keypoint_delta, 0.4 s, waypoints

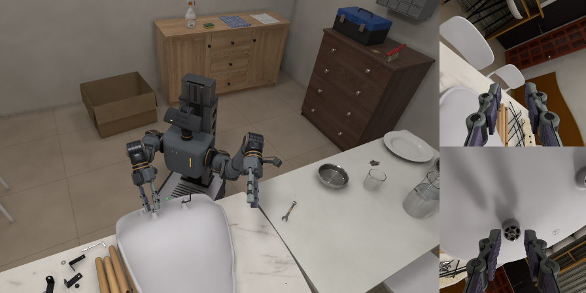R -207 940 684, 33 68 -66, 88 -46 -4, 30. L 153 748 582, -6 25 -97, -42 -88 -20, 30. Camera 1091, 4 67 74, 100 -6 0

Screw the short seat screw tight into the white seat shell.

R500500500506464467493535533 L500500500
